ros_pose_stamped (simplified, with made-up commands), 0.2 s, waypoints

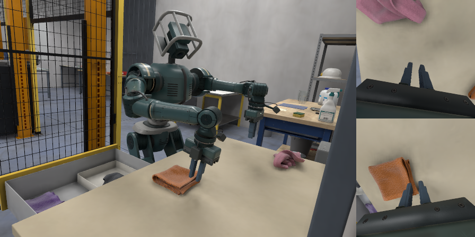R 569 -307 212, -14 -3 -99, 97 21 -14, 17. L 520 103 279, 0 0 -100, 21 -98 0, 18. Base. Camera 1024 -820 568, -72 65 -24, 66 75 8
right_pose: {position: {x: 0.5686, y: -0.3072, z: 0.2123}, orientation: {x: -0.628, y: -0.775, z: 0.054, w: 0.043}}
right_gripper: {position: 0.0169}
left_pose: {position: {x: 0.5204, y: 0.1027, z: 0.2786}, orientation: {x: -0.994, y: -0.106, z: -0.001, w: 0.001}}
left_gripper: {position: 0.0179}
base: {forward: 0.0000, left: 0.0000, turn_left: 0.000}

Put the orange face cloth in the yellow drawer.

right_pose: {position: {x: 0.5696, y: -0.3070, z: 0.2150}, orientation: {x: -0.628, y: -0.776, z: 0.054, w: 0.044}}
left_pose: {position: {x: 0.5205, y: 0.1028, z: 0.2783}, orientation: {x: -0.994, y: -0.106, z: -0.001, w: 0.001}}
left_gripper: {position: 0.0183}
base: {forward: 0.0002, left: -0.0001, turn_left: 0.000}
